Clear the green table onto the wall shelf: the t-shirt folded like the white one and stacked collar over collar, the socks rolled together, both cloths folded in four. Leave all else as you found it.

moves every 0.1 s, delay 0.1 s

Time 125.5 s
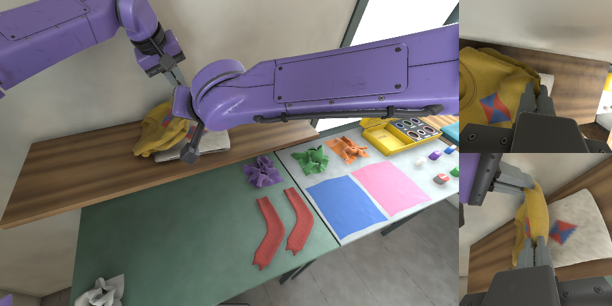C548 R478572343456560567589541521006e578518276 L471573374522592533590467529008e413536287 E500548

R520518504 L519518504500501505500
R519518504 L518518504500501506500
R517517504 L517517504500501505500
R514514503499500500500 L514514503500501504500
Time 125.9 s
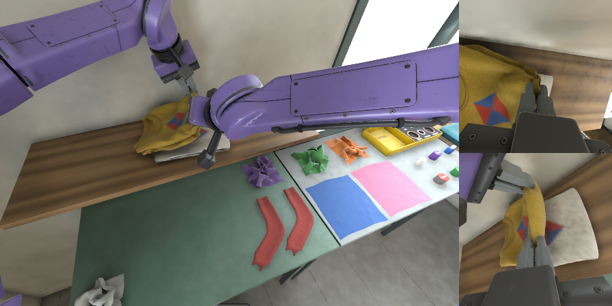C549 R484578345456560567589541521006e583520277 L477579375518593532592473529008e419536290 E500548

R511511502 L512511502500501503500
R507507501 L507507501
hold
L501501500500500501500
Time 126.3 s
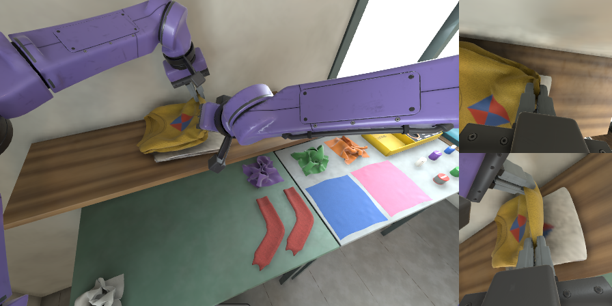C549 R487581346456560566588541521006e584520277 L480582376515594532593476528008e421537291 E500548

hold
hold
hold
hold
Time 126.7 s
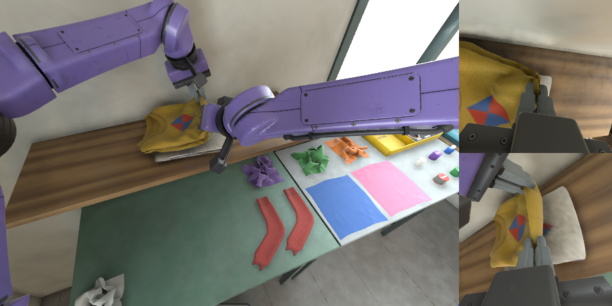C548 R488581346456561566589541521006e585521277 L480582376514594531593476528008e422537292 E500548

hold
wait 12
R503502500 L503502500500500501500
R506505499 L505505500500500502500
R509507499500500499500 L508508499500500503500
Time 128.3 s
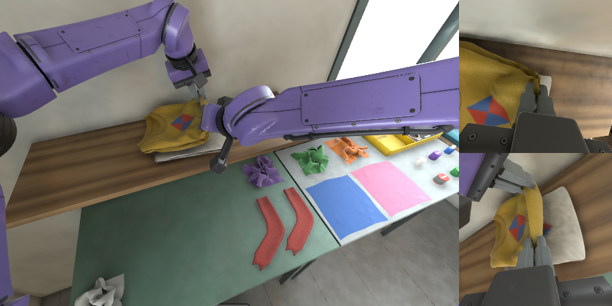C548 R488582346456561566589541521006e585521277 L481583376514594531593477528008e423537292 E500548

R511509499 L510509499500500503500
R512510500 L511510499500500503500
R511510500 L511510500499500504500
R510510500 L510510500499500504500
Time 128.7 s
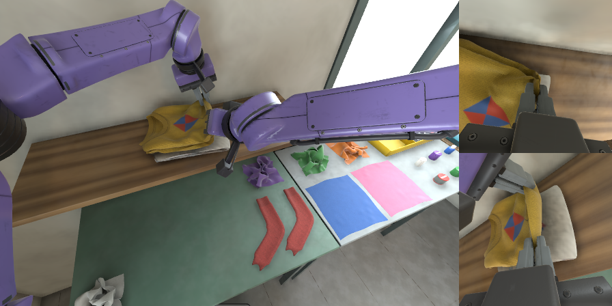C548 R491585345456561566589541522006e587522277 L484586376510594531594480528008e426537293 E500548

R510511500e510507503 L510511500499500505500
R510512500 L510511500499501506500
R510512500 L509512500499501507500
R509511501 L509511501498501508500
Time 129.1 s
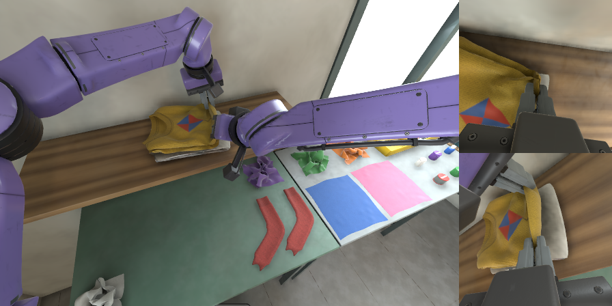C548 R494588346456561566589540521006e590524278 L487589376505595530595486528008e431538295 E500548

R508510501 L507510501498501507500
R505507500 L505507501
L503504500
hold
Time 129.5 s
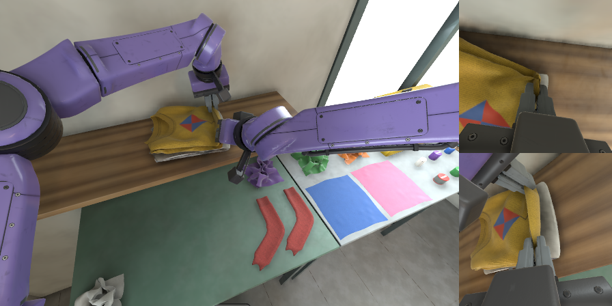C548 R496591346456561566589541522007e591525279 L489591376500596528596493527008e436539296 E500548

hold
hold
hold
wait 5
R502499501500500500506 L501500501500500501505
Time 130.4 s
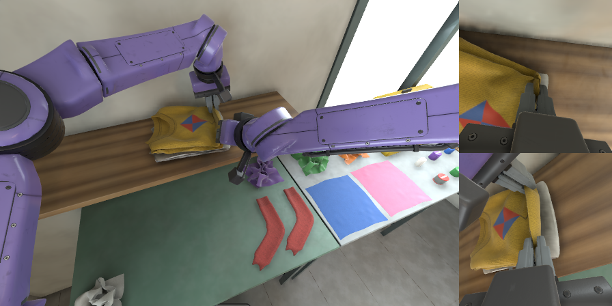C548 R496591346456561566589541521007e592525279 L489592376499596528596493527008e436539296 E500548

R503498501500500500523 L503499502500500501522
R506494501 L505495502
R508489499500500500506 L507490501500500500506
R512482493 L510483498
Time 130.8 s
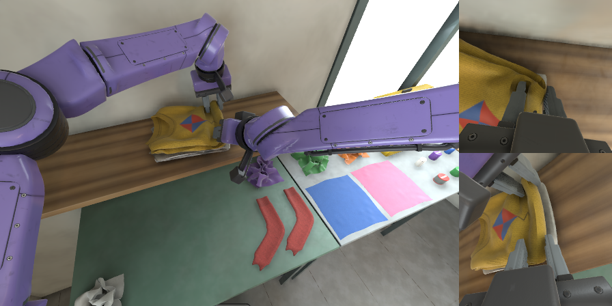C549 R498589346456561566589541521036e593525277 L490591376499596528596493527036e438539296 E500548

R516477487500499499500 L511476495
R521475484499497497500 L510472490501498498500
R525476485498495494500 L507471485503495496500
R528478487497493493500 L505473479504493495500
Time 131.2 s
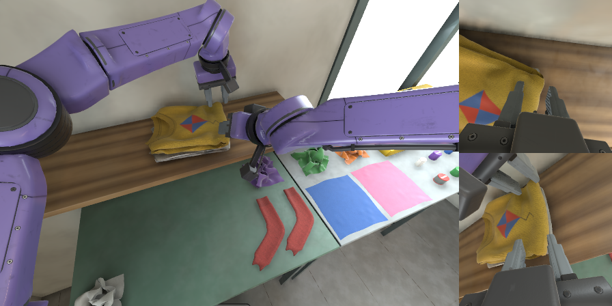C548 R504582342456562565589539523036e599523270 L493583374500596529595491529036e439536294 E500548

R530480489497492492500e532512482 L503475476504491494500
R532482492497492491500e533517485 L502478472504491494500
R534485493497491491500 L503482470504491494500e478480481
R535490494497491491500 L503487469503491494500
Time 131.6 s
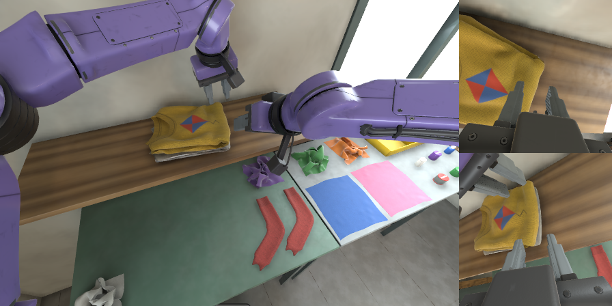C548 R513577339457568559590531530036e609527265 L494576366503594534591484537036e433530289 E500548

R535494494497492491500 L504492468502492494500
R535498494497492491500 L503496468501493495500
R534499495497493491500 L503499468500494495500
R534500496497493491500 L503500467499495496500
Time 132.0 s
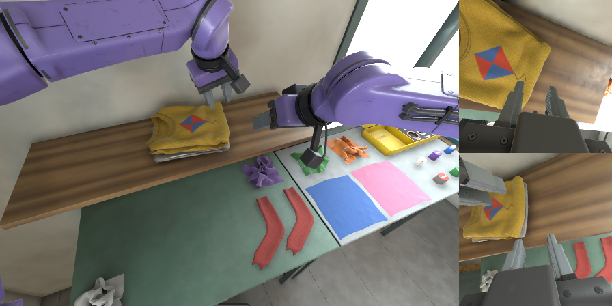C548 R524575337458573554590524537036e617533261 L495574357506593536587478544036e426526284 E500548

R534500496498493491500 L504501467499495496500
R535501496498493491500 L504501466499495496500
R535501496498493491500 L505501465499495496500
R536502497497494491500 L505501464498495495500
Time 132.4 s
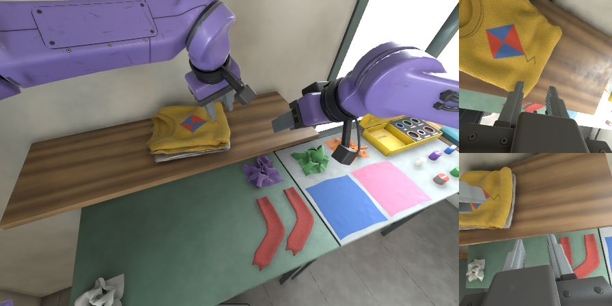C548 R535575336461578549589517543036e622538258 L497574346508593536583474549036e422524281 E500548

R535502497497494491500e513517492 L505502463498495495500
R536502498497494491500 L504503462498495495500
R535502498498493491500 L504504462499495496500
R536503499498493491500 L505504461499495496500
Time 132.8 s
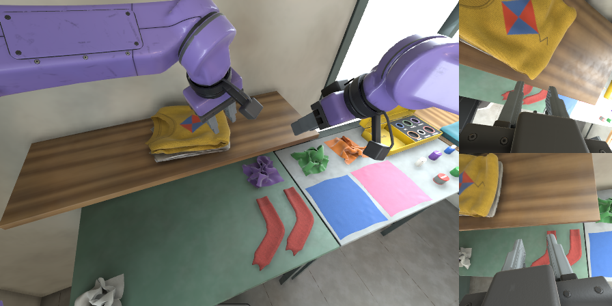C548 R544576335465582545587511548036e625542256 L498575336511593535580471553036e418523278 E500548

R536503500498493491500 L506504460499495496500
R536504500498494491500 L505505460498495496500
R534504500498494492500 L505506461498495496500
R529504501498495493500 L504506467499496496500
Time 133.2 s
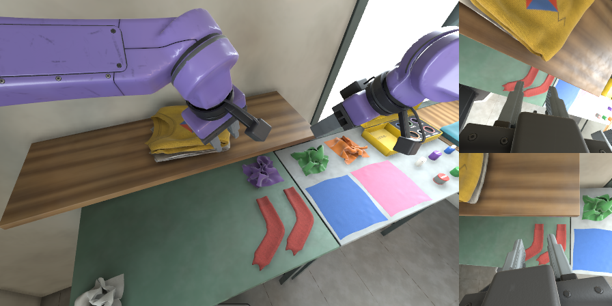C548 R557577335470586541583503555036e628547253 L500576322513593535575468558036e414522274 E500548

R523503501498496494500e505510499 L503505473499497497500
R515502501 L502503483
hold
hold
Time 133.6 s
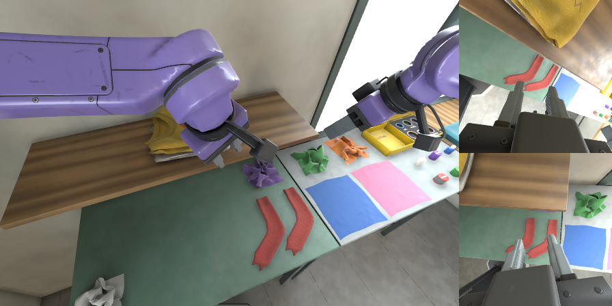C548 R563578336473588538581500558036e630550252 L501578316514593535572466560036e412522273 E500548

hold
L500500499
hold
B499500499
B490500493
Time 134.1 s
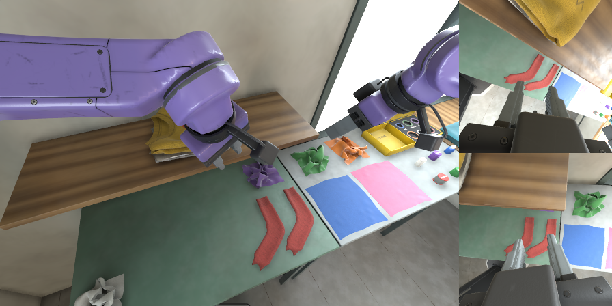C549 R563578336473589538581500558036e630550252 L501578315514593535572466560036e412522273 E500548

B475500483
B462501475
B459501474
B466500479
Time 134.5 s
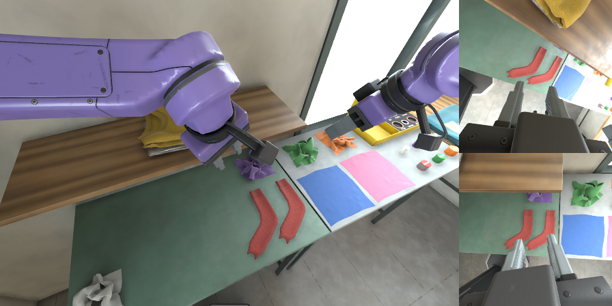C548 R563578336473589538581500558036e629550252 L501578315514593535572466560036e412522273 E500548

L499500500500499500500 B481500490
hold
hold
L499503509499500500500
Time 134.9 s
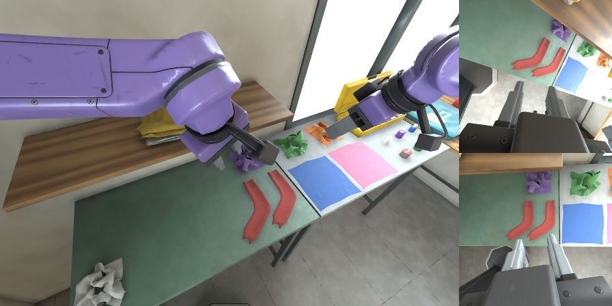C548 R563577336473588539581499558036e630550253 L501577316514593535572466561036e413522274 E500548

hold
hold
hold
R499500500
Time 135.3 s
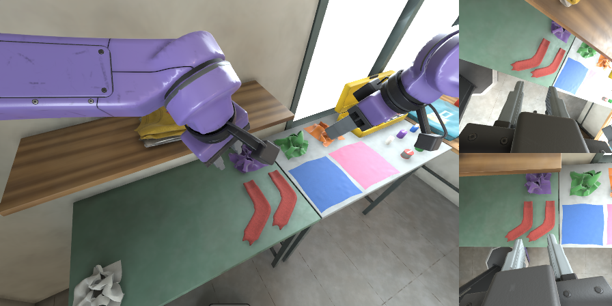C548 R563577336473588538581500558036e629550254 L501577316514593535572466561036e412522275 E500548

hold
hold
hold
hold
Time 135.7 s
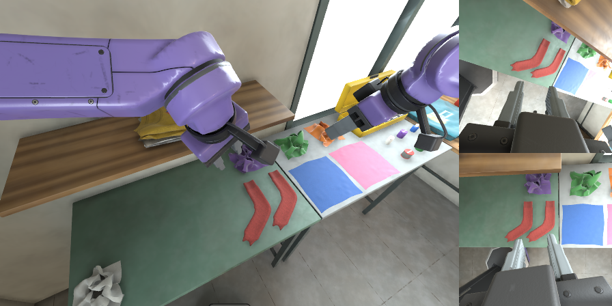C549 R563578336473589538581500558036e630550252 L501578315514593535572466561036e413521272 E500548

hold
hold
hold
R500502501 L500502501
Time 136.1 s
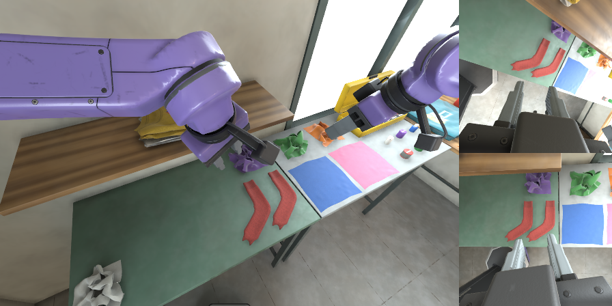C548 R563578336473588538581500558036e630550252 L501578315514593535572466561036e413521273 E500548

R500506500e500506500 L500506500e500506500
R500511499e500512500 L500511499e500512500
R500518499e500519500 L500518499e500519500
R500524500e500524500 L500524500e500524500
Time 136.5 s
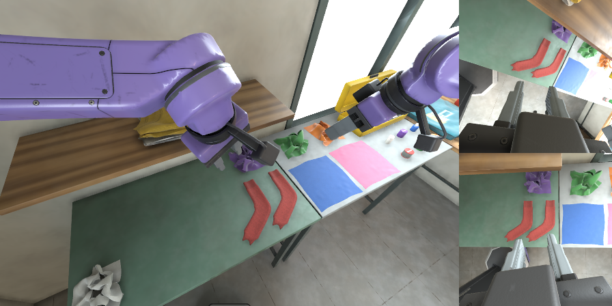C548 R563578336473588538581500558036e630550253 L501578315514593535572466561036e413522273 E500548

R500530501e500528500 L500530501e500528501
R500534501e501531500 L500534501e500530501
R500534500e501531500 L500534500e500531501
R500532499e500531500 L500532499e500530501
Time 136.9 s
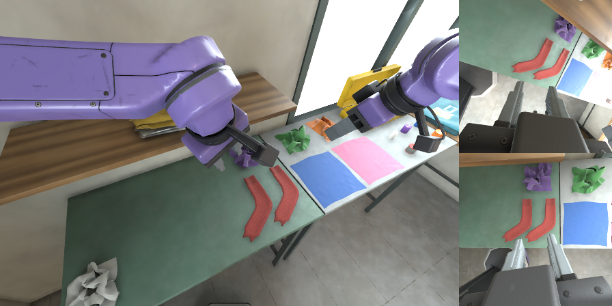C549 R563579336473589538581500558036e630551252 L501579315514593535572466561036e413522273 E500548

R500530499e500530500 L500530499e500530500
R499529500e500530500 L499530500e500530500
R499530500e500530500 L499530500e500530500
R499529500e500529500 L499529500e500530500
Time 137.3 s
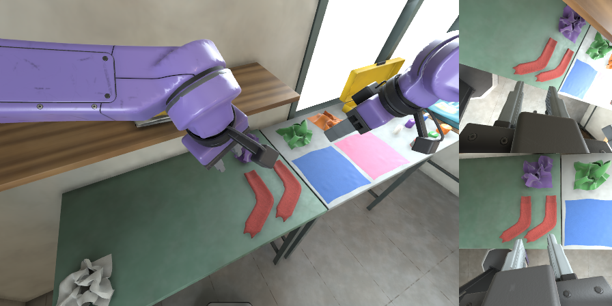C548 R563579336473588538581500558036e630551252 L501579315514593535572466561036e413522273 E500548

R500529500e500529500 L500529500e500529500
R500528500e500529500 L500528500e500529500
R500529500e500529500 L500529500e500529500
R500530500e500529500 L500530500e500529500
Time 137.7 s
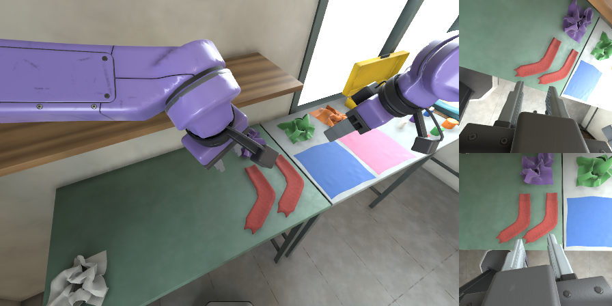C548 R563579336473588538581500558036e630550252 L501579315514593535572466561036e413521273 E500548

R500529500e500529500 L500529500e500529500
R500529500e500529500 L500529500e500529500
R500528500e500529500 L500529500e500529500
R500528500e500529500 L500528500e500529500
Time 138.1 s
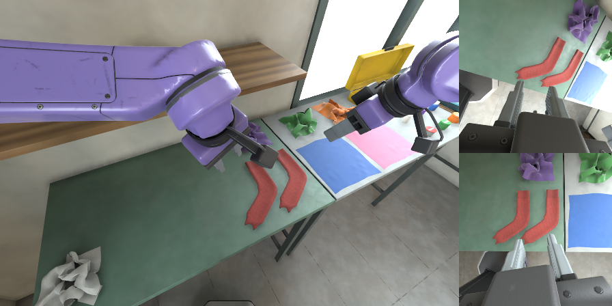C548 R563580336473588538581500558036e630551252 L501579315514593535572466561036e413522273 E500548

R500529500e500529500 L500529500e500529500
R500529500e500529500 L500529500e500529500
R500529500e500529500 L500529500e500529500
R500529500e500529500 L500529500e500529500
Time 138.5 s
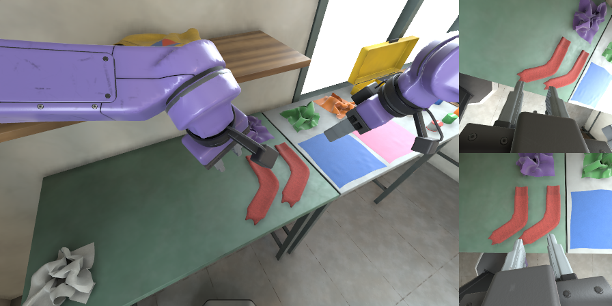C548 R563580336473588538581500558036e630551252 L501579315514593535572466561036e413522274 E500548

R500528500e500529500 L500528499e500529500
R500526500e500528500 L500526499e500528499
R500522500e499526500 L500522500e500527498
R500516499e499519500 L500516500e500521498
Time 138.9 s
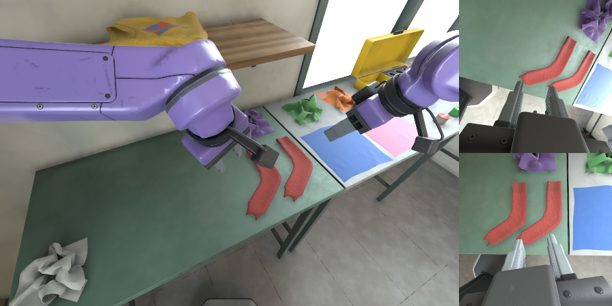C548 R563579336473588538581500558036e630550252 L501579315514593535572466561036e413521273 E500548

Re499512500
hold
R500502500
hold
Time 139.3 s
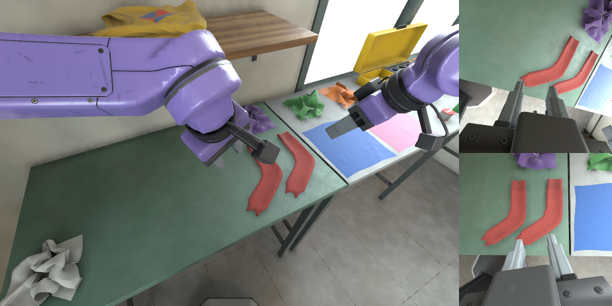C548 R563577336473588538581500558036e630550252 L501577315514593535572466561036e413521273 E500548

hold
hold
hold
R500506506499501500500 L506504500500503502500
R501512512 L512509501501507504500
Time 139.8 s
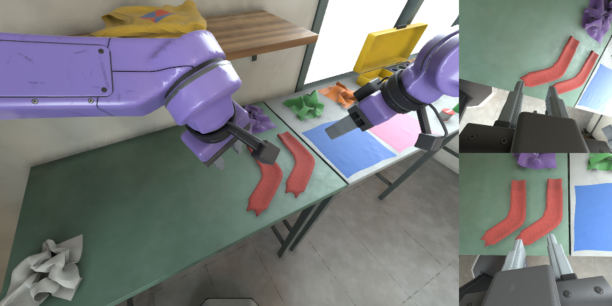C548 R563578336473588538581500558036e630550252 L501578315514593535572466561036e413521273 E500548

R502520522498503500500 L522516503502512506500
R502526529497504500500 L529521504502515508500
R502530534496504500500 L534524505502518509500
R502531535496504500500 L535525506502519510500
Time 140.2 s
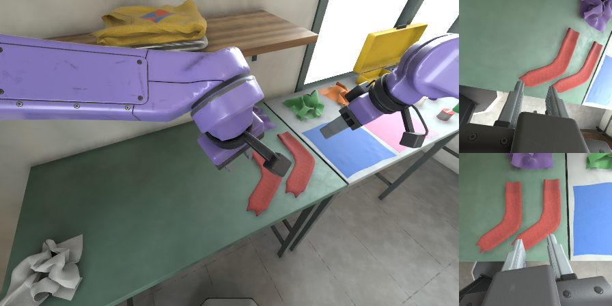C548 R563584342474590536583501556036e628549256 L508582316512593535581471551036e419521276 E500548

R501531535496504500500 L535525506503519510500
R501531534497505500500 L535525506503520510500
R499530534497505500500 L534525507503520510500
R498529533497505500500e483499529 L533526507503520510500
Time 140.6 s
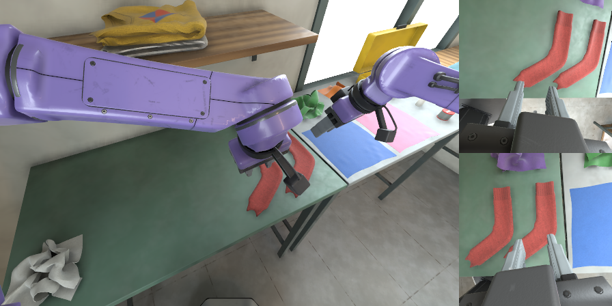C548 R564594354476591533586504551036e622546266 L520591318508593535594481530036e435522283 E500548

R497527532497505500500e482501530 L532526508503520510500
R496527531496505500500e481502530 L531526509503519510500
R494525530497505500500e480503529 L531526510503519510500
R492525529497504500500 L530525510502520510500
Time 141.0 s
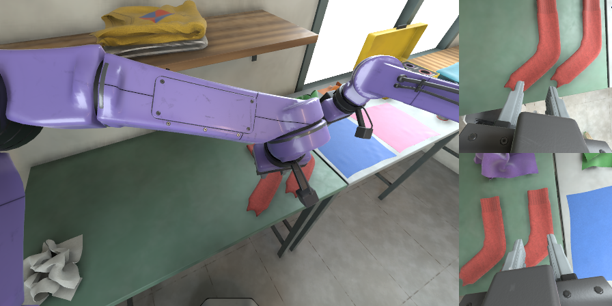C548 R563603364478593530588506546036e616546275 L530599321505593536599491509036e447526286 E500548

R490524528497504499500 L529526511502520509500
R489523527 L528525512502521507500
R488522526499502498500 L527526512501521504500
R488522525500501497500 L526526513500522502500
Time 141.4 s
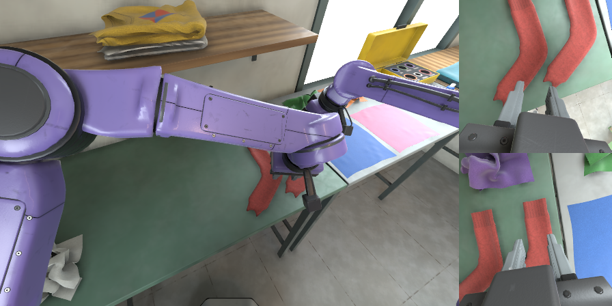C549 R560610373480594528590506543036e609547283 L539607325505593536599500487036e457531289 E500548

R488521524500501497500 L525526513499522500500
R488520524500500496500 L524526513499522500500
R488519524500500496500 L524526514499522500500
R488518523 L523525514499522500500
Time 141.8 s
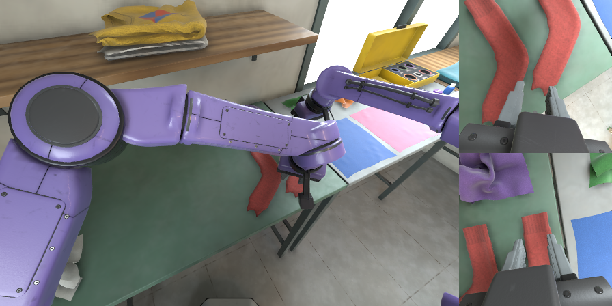C549 R556617380484595527590503543036e601549291 L546615329512594533593501464036e462539293 E500548

R490515520501500497500 L520522513499519500500
R492511516 L515518511499516500500
R495507510501500498500 L509512507
hold
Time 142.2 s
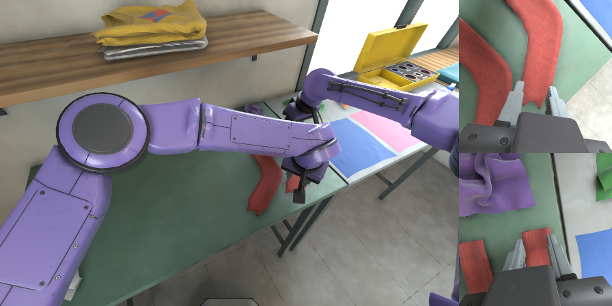C549 R553621385486595528590500543036e595552295 L552621333517594529585501448036e464546295 E500548

L502502501500502499500
hold
hold
hold
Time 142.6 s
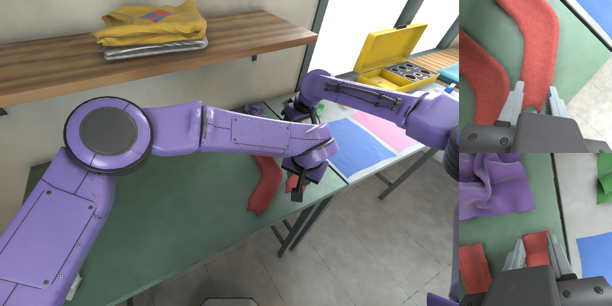C548 R553621386487595528590500543036e594552296 L552622333518594529584500446036e464547296 E500548

R500502500 L500502500
R500507500 L500506500
R500512500 L500510500
R500515500 L500513500
R500516500 L500514500
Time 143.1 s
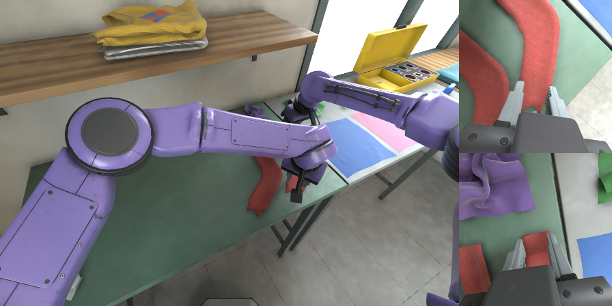C548 R553623386487595528590500543036e594553296 L552624333518594529584500446036e465548296 E500548

R500516500 L500514499
R500514500 L500512499
R499510500 L499509500
R500506500 L499506500
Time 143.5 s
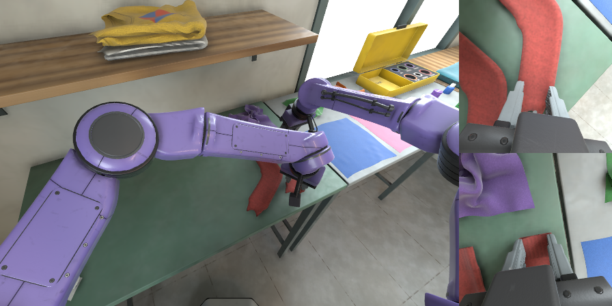C548 R553628386487595528590500543036e594555297 L552628333518594529584500446036e465550297 E500548

R500504500
R500504500 L500503500
hold
R500503500
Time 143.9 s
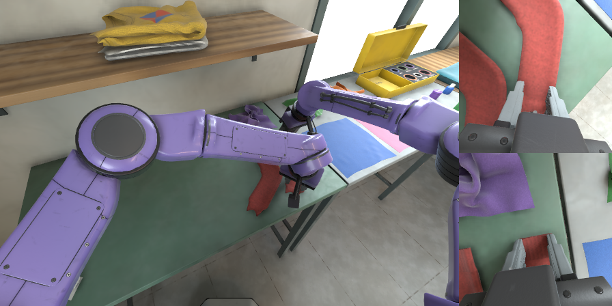C548 R553629386487595528590500543036e594555297 L552629333519594529584500446036e465550297 E500548

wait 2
R500503500499500500490 L500503500500500500490
R500503500499500500490 L500502500500500500490
R500503500499500500490 L500502500500500501490
R500503500500500500494
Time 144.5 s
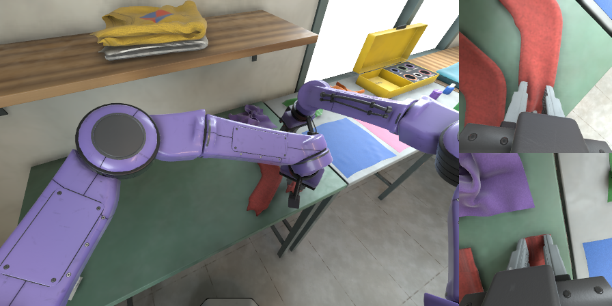C548 R553629386487595528590500543026e594555297 L552628333519594529584500446022e465550297 E500548

hold
hold
hold
hold
R500503500499500500490 L500502500499500500491
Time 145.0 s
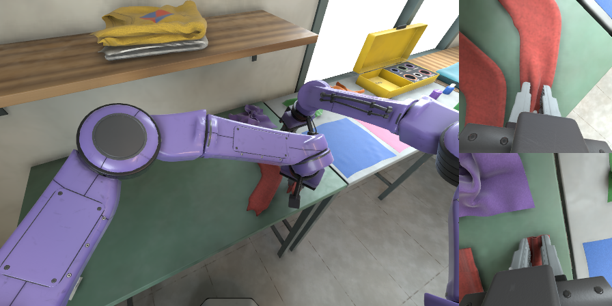C548 R553629386487595528590500543020e594555297 L552628333518594529584501446018e466550297 E500548

R500503500499500500490 L500502500499500500491
R500503501500500500495 L500502501499500500491
R500503500500500500495 L500502501500500500495
hold
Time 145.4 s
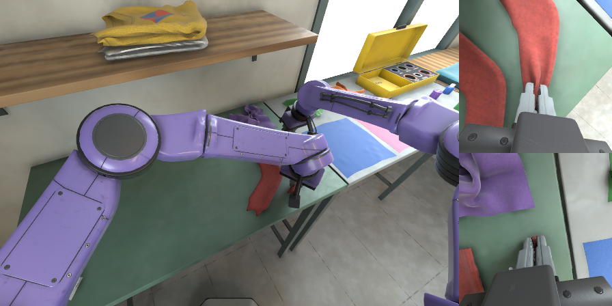C548 R553629386487595528590500543004e594555297 L552628333518594529584500446004e465550297 E500548

hold
hold
hold
L500503501
hold
L500502501
hold
hold
hold
hold
hold
hold
L500503500
hold
L500502501
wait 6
L500503500
hold
L500502501
hold
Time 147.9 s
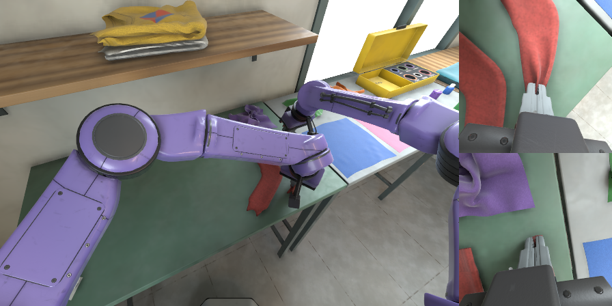C548 R553629386487595528590500543004e594555297 L552628333518594529584500446004e465550297 E500548

hold
hold
hold
L500503500
hold
L500502501
hold
hold
hold
hold
hold
L500503500
hold
hold
L500502501
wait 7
R500498499500500500500 L500498499
R499492497502500501500 L499493497
R498485494504500502500 L498485494
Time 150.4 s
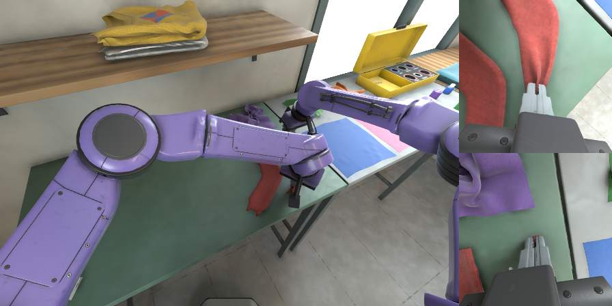C548 R553629386487595528590500543004e594554297 L552628333518594529584500446004e465550297 E500548

R496478491505500503500 L496478491
R495475489506500503500 L494475489
R492475488506500503500 L493475487
R491477486506500503500 L491477487
